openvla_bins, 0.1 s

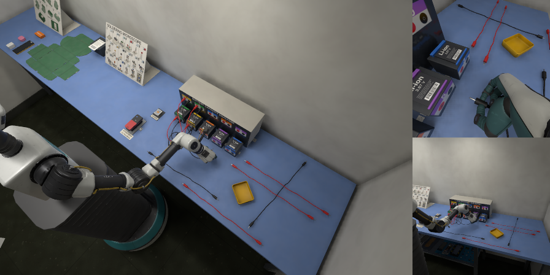R 23 88 1282, 8 2 100, 76 65 -8, 0, tips 17 36 105, 19 56 107, 7 45 63, -10 43 56, -22 42 51. Base. Camera 1207, -3 -49 -87

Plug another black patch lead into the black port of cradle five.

132 126 134 128 128 128 0 128 128 128 128 128 128 128 128 128 128 128 128 128 128 128 128 128 128
